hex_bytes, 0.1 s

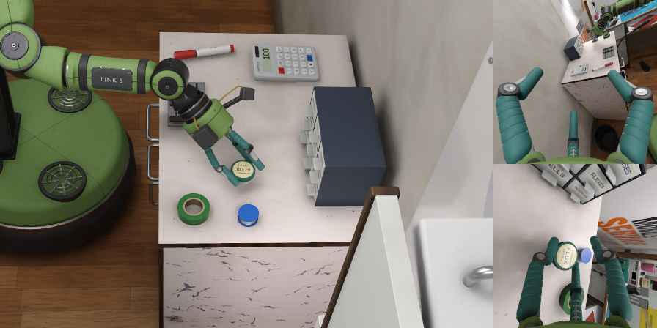R 106 1266 939, 67 64 -37, 56 -77 -31, 57. L -50 1037 1652, 39 18 -90, -92 4 -39, 102. Camera 1326, 7 80 60, 100 -8 0

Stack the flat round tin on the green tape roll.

7077DB79C8037C682F8088007FF7FF800800800001
